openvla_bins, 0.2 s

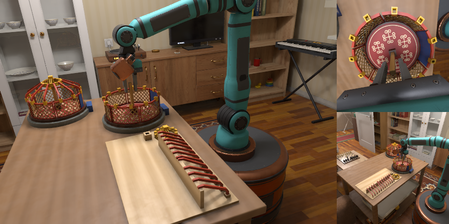R -163 -100 1101, 5 91 41, 93 -20 31, 30. Base. Camera 489, -6 -91 -40

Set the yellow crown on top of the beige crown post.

128 119 124 128 128 128 70 128 128 128
